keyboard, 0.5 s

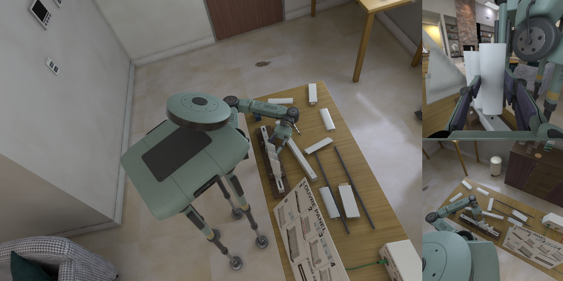R 6 1215 768, -55 0 -83, -83 0 55, 45. Base. Camera 2170, -21 79 58, 97 26 0

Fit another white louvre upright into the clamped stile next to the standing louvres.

> f10 x15
